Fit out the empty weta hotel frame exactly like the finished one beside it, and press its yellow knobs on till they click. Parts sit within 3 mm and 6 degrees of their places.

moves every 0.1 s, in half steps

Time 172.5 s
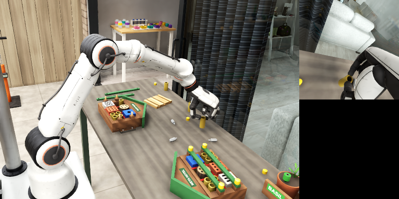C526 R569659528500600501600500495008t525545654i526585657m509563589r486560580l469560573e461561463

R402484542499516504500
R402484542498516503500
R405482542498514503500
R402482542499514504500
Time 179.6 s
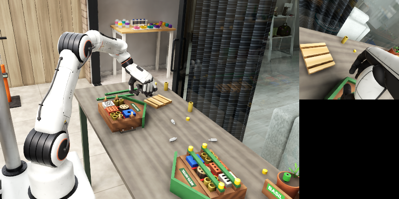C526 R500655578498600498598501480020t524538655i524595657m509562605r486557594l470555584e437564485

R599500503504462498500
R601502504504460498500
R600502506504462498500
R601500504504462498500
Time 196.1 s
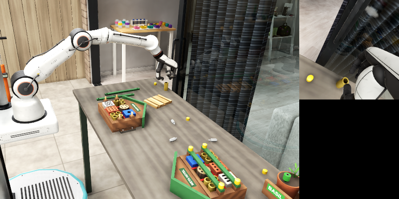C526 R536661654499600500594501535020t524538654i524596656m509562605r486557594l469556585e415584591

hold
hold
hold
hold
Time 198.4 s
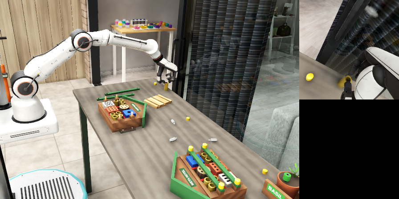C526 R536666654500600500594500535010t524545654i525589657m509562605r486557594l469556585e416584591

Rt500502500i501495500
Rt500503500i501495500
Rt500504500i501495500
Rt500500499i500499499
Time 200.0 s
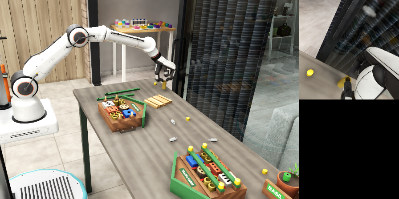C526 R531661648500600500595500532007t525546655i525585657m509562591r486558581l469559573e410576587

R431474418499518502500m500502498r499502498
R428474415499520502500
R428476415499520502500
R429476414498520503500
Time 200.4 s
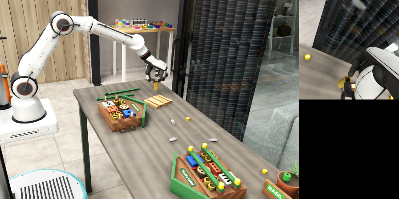C526 R516656630501600502598499518007t525546655i525585657m509564589r486560580l469559572e395560577

R427476414498520503500
R427474414498520503500
R428474412498520503500
R429474414496520505500
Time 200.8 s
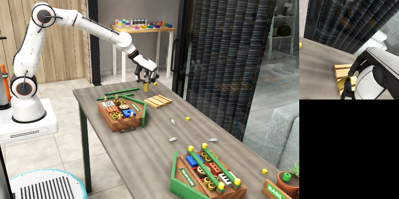C526 R501651611501600502600499503007t525546655i525585657m509564589r486560580l469559572e378550568

R428476415498520506500
R428476412499520504500
R428474415498520503500
R428474415498520503500
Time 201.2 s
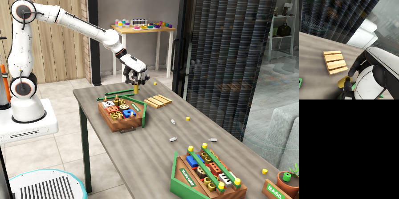C526 R486646593500600502599500489007t525546655i525585657m509564589r486560580l469559572e361545560

R428474412498520503500
R429478414498520503500
R433486419498516503500
R438498425498512503500
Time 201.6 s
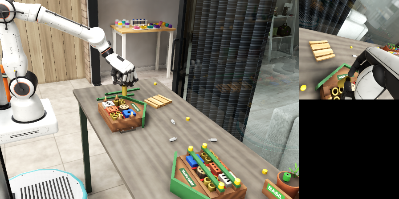C526 R471642575500600503597500475007t525546655i525585657m509564589r486560580l469559572e342545555

R461516452
R482530477498502503500
R496524495
R498510499
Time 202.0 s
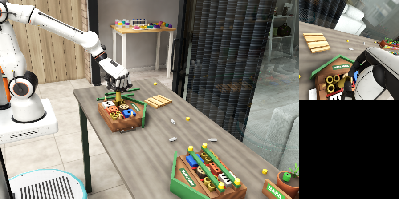C526 R465646568499600502596501472007t525546655i525585657m509564589r486560580l469559572e337546555

hold
hold
hold
hold
R501500498
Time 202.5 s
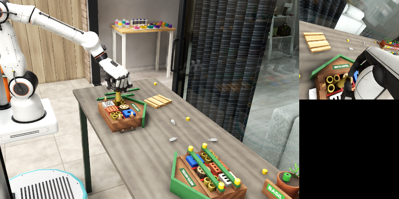C526 R465646568499600502596502472007t525546655i525585657m509564589r486560580l469559572e338546555

hold
hold
R500498500
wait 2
R495510496498506499500t499507497r500501499
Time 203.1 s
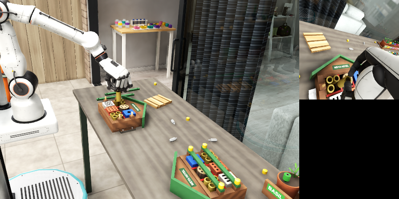C526 R465646568499600501596501472007t525546655i525585657m509564589r486560580l469559572e338545555

R489520495500510497500
R492524497
R497520500
R499518504500502500500
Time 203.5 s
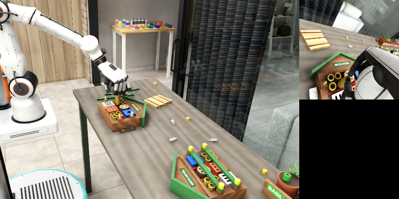C526 R464651568500600501595500468007t524546655i525585657m509564589r486561579l469559572e338545554

R501516506
R502516504
R500522500
R498530499
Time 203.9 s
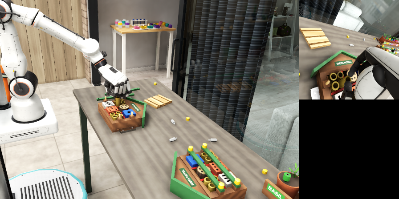C526 R464656568500600501594500467007t524546655i525585657m509564589r486561579l469559572e341545555

R498538499
R501538498
R501530498
R498516499
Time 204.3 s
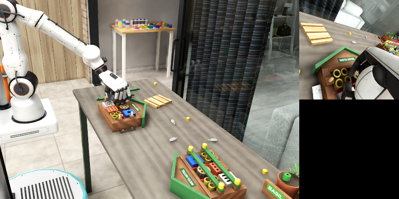C526 R465663568500600501594501467007t524546655i525585657m509564589r486561579l469559572e345545556

hold
hold
hold
Rt500504499i501496499
Rt500501500i500499500
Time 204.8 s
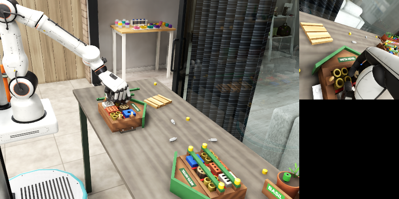C526 R464663568500600501594500467007t524546655i525585657m509564589r486561579l469559572e346545556

Rt500499500i500501500
Rt500498500i500502500
Rt500497500i500503500
Ri499504500m500499504r500499502l500499502
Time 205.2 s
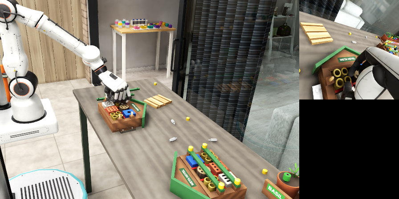C526 R464663568500600501594500467010t524544655i525586657m509564589r486561579l469559572e345545556

hold
Rr500499502
Rr500500502l501499502
Ri500501500
hold
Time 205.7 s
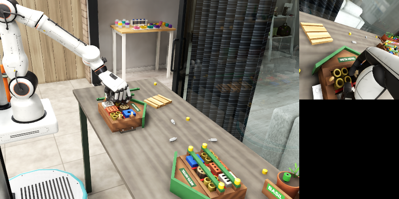C526 R464663568500600501594500467012t524543655i525589657m509563593r486559583l469558575e345545556

hold
R500478500i500501500
R500456500
R500450500t500501500m500499503r500499502l500500502
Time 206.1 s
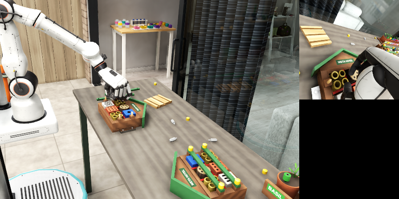C526 R465659568500600501594500467013t524543655i525590657m509563593r486559583l469558576e343545555

R498460499m500499507r500499503l501498504
R498476499m500500508l501497504
R501490498i500499500m500500508r500500503l501498504
Rm500500503r500500503l501499503
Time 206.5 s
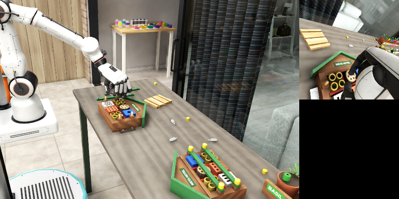C526 R464653568500600501594500467011t524544655i525590657m509562602r486558587l470555581e340545555

Rm499500503
R503500500t500497500i500503500m499500502r500500503l501500502
R524500495t499492500i499509500r500500503l500500502
R545502489t499487502i498513502m500500502l500501502
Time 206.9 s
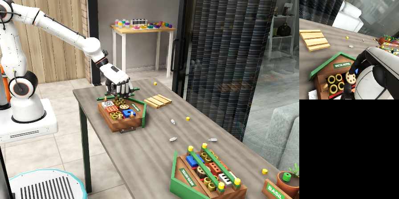C526 R468653568500600501594500467019t524538655i524595657m508562605r486558591l470555583e342545555

R550516469497500500500t499490502r499499502
R539532454r500499502
R516536455498500499500r500499502
R496528468
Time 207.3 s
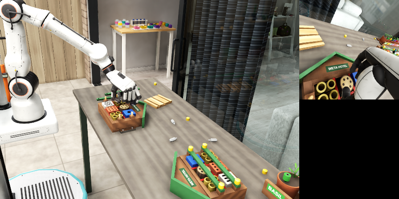C526 R474660560499600500595501468031t523530657i523603659m509562606r486557594l470555584e352545557

R489514485
hold
R498500499
hold
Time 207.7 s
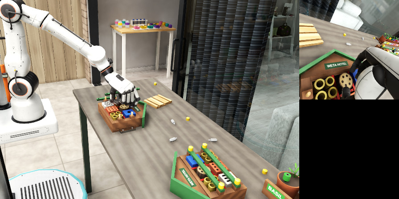C526 R473661558500600500595500467031t523530657i523603659m509562606r486557594l470555584e352545557

hold
R500506500
R503514500
R501512498
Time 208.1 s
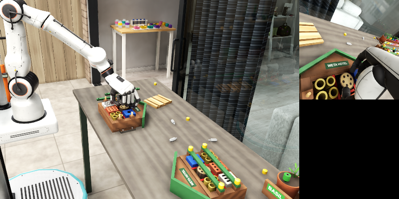C526 R474663558500600500595500467031t523530657i523603659m509562606r486557594l470555584e353545557

hold
hold
hold
Rt501505498i501495498
hold
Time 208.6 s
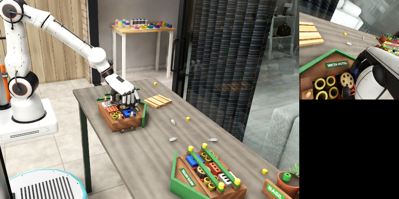C526 R474663558500600500595500467028t523532656i524600657m509562606r486557594l470555584e353545557

Rt500500499
Ri500496500
Ri500495500
Ri500495500
Rt500503500i500498499m500500499
Rt500506499i500498498m500500497r500501497l500500498
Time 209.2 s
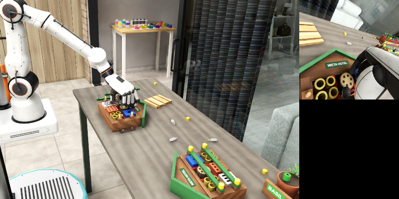C526 R474663558500600500595500467027t523531656i524595657m509562605r486557594l470555584e353545557

Rm500499495r500500496l501501497
Rt501506497i501495498m500500495r500500496l501501496
Rt501506497i501494498m500500495r500500496l501501496
Rt501507498i501493498m500500496r500500496l500500497
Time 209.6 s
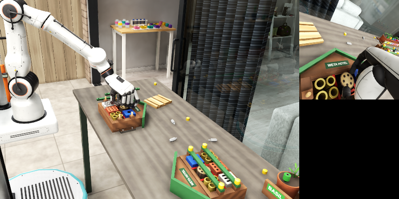C526 R474663558500600500595500467027t523531655i524596657m509562598r486557588l470557579e353545557

Rt500508498i501492498m500500496r500501496l500501497
Ri501492497m500500496r500501496l500501497
R499498502
R499496502t501510497i502491496m500501497r499501497l500501497
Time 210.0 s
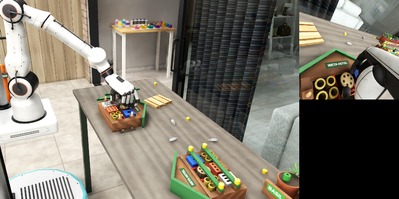C526 R474663558500600500595500467026t523531655i524596657m509562594r486558584l470558576e353545557

R497496500i501490496m500501497r499501497l500501497
R497498500500498500500
R496500502i502490496m500501497r500502498l500501498
hold
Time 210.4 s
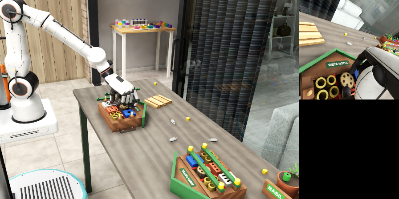C526 R473663559500600500595500468027t523531655i524596657m509563590r486560581l469559573e353545557

R497502500
Rr499501499
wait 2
R500500500t501505499i501495499
Rt500501500i500499500r501500500
Rt500499500i500501500
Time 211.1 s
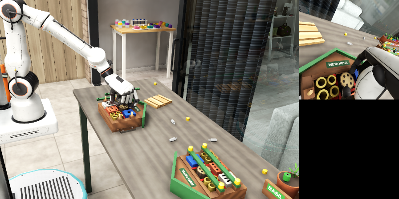C526 R473663559500600500595500468028t523531655i524596657m509564589r486561580l469559572e353545557

Rt500498500i500502500
Rt500497500i500503500
Rt499497503i499505501m500499504r499499502l500499502
Rt500500501m500499508r499498506l501496504
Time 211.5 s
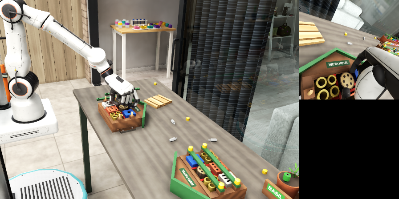C526 R473663559500600500595500468032t523528657i524600657m509563592r486560581l468559573e353545557

Rt500502500i499503501m500500508r500498505l500499506
Rm500499508l501499504
Rm500499506r500500503
Rt500501500r500500503l501500502
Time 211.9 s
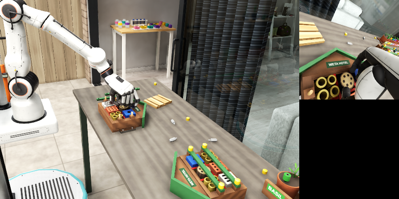C526 R473663559500600500595500468031t523530656i523602658m509562601r486558586l469557578e353545557

Rm500500502l500500502
Rr500500503l500500502
Rr500500503l500500502
hold
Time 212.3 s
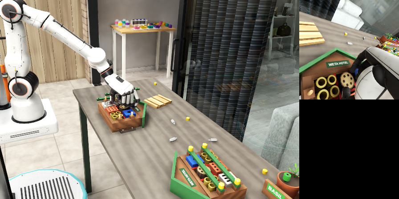C526 R473663559500600500595500468030t523530656i523602658m509562603r486558590l469557581e353545557

R498488499r500499502l501499501
R498466499t500500501l501499501
R500454500m500500501r500499501l501499501
R500454500m500500502r500500501l501500502
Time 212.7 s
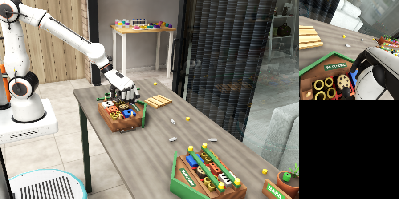C526 R473656559500600500595500468030t523530657i523602658m509562604r486557592l470556583e349545557

R500466500t500500499r500500502
hold
R500496500
hold
hold
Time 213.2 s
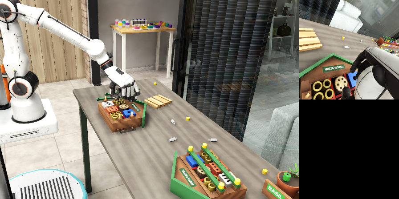C526 R473653559500600500595500468030t523530656i523602658m509562605r486557594l470556584e347545557

R497490520t501506499i501494499
R495484544500502500500t501512499i501489499
R494490562500510500500t500501500i500499500
R491502573500520500500t500503498i500498498m500500497r500500497l500500498
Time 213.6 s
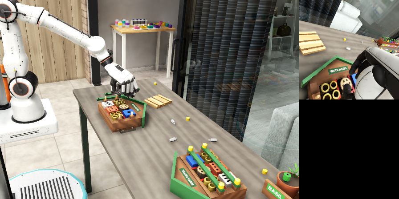C526 R473651565500600500594500467019t524538655i524595657m509562605r486557594l470556584e347545556

R491514587500526500500t500498499i501496499m500500501r499500500l500499501
R491522600500530500500t501504499r500500501
R491528607502532501500t501504500m500500502
R489528606502532501500t500501500i500499500
